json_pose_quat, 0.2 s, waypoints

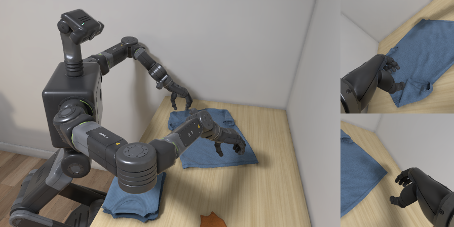R 573 -227 141, 18 4 -98, 97 17 19, 45, tips 15 17 124, 21 77 125, 4 77 125, -12 78 122, -28 80 109. L 463 175 106, 7 -2 -100, -97 22 -7, 42, tips 15 -19 124, 21 -75 125, 4 -75 125, -13 -75 122, -27 -77 109. Base. Camera 247 -942 791, 12 84 -54, 99 -15 -1
{"right": {"position": [0.573, -0.227, 0.141], "rotation": [0.057, 0.639, 0.763, 0.074], "gripper": 0.045, "thumb": [0.015, 0.017, 0.124], "index": [0.021, 0.077, 0.125], "middle": [0.004, 0.077, 0.125], "ring": [-0.012, 0.078, 0.122], "little": [-0.028, 0.080, 0.109]}, "left": {"position": [0.463, 0.175, 0.106], "rotation": [0.022, -0.624, 0.781, -0.030], "gripper": 0.042, "thumb": [0.015, -0.019, 0.124], "index": [0.021, -0.075, 0.125], "middle": [0.004, -0.075, 0.125], "ring": [-0.013, -0.075, 0.122], "little": [-0.027, -0.077, 0.109]}, "base": [0.000, 0.000, 0.000]}

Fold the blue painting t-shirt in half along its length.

{"right": {"position": [0.574, -0.226, 0.139], "rotation": [0.056, 0.639, 0.764, 0.072]}, "left": {"position": [0.464, 0.175, 0.105], "rotation": [0.020, -0.624, 0.781, -0.029], "thumb": [0.015, -0.018, 0.124], "ring": [-0.013, -0.076, 0.122], "little": [-0.027, -0.078, 0.109]}, "base": [-0.006, 0.003, -0.029]}
